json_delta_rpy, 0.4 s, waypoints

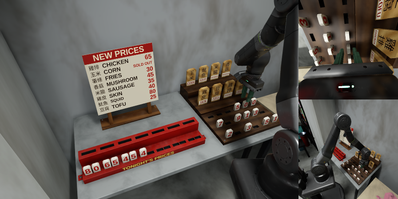R 520 -45 56, -1 0 -100, 93 36 0, 28. Base. Camera -294 399 685, 79 5 -61, 3 -100 -5

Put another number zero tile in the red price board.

{"arm": {"position": {"x": 6.0, "y": -8.9, "z": -3.2}, "rotation": {"roll": -0.3, "pitch": -0.2, "yaw": -0.1}}, "base": {"forward": -0.2, "left": 0.0, "turn_left": 0.0}}
